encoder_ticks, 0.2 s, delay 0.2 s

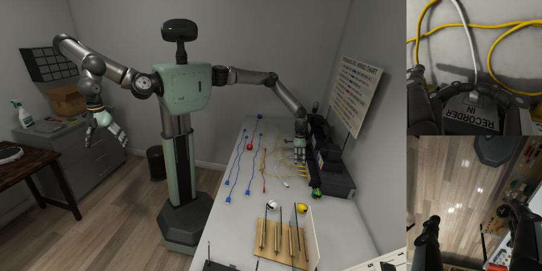R joints 31 130 -26 136 -72 31 56, 268 -471 366, 0 0 -100, 42 91 0, 126, tips 0 -75 145, 23 74 147, 0 74 147, -23 74 147. L joints 77 73 -119 68 -38 15 44, 465 613 11, 19 -9 -98, -64 74 -19, 2, tips 0 12 128, 23 -91 138, 0 -7 129, -23 -93 137. Torso joints 816. Base. Camera 1082 -474 764, -77 44 -46, 51 86 -2
2404,3527,1749,3594,1232,2398,2686,126,0,-75,145,23,74,147,0,74,147,-23,74,147,2920,2878,695,2827,1620,2222,2553,2,0,12,128,23,-91,138,0,-7,129,-23,-93,137,816,0,0,2048

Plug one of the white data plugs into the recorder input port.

2401,3526,1753,3594,1231,2399,2688,126,0,-75,145,23,74,147,0,74,147,-23,74,147,2920,2874,698,2820,1622,2222,2552,2,0,12,129,23,-99,132,0,-7,130,-23,-99,132,816,0,0,2048
